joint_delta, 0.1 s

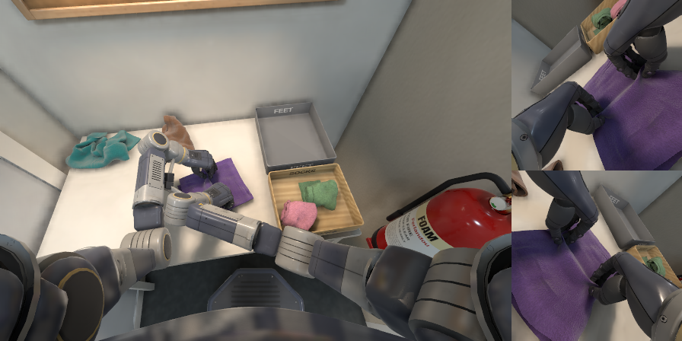R joints -49 35 -27 54 -23 -97 106, 397 128 821, 3 -2 -100, 80 -60 3, 5, tips 15 35 124, 22 56 126, 4 54 126, -12 48 122, -28 49 109. L joints 17 28 -7 62 42 -88 -88, 505 183 821, 1 -3 -100, -23 97 -3, 4, tips 15 -34 125, 20 -53 126, 5 -53 125, -13 -47 122, -28 -49 110. Torso joints 660. Base. Head 0 58. Camera 100 1 1507, 53 0 -85, 0 -100 0

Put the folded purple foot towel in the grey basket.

R501500500512500485494495t502518493i499488495m500494497r500500499 L512501486511510493507496t502480493i499513495m500505498r500499500l500500500 B500500500
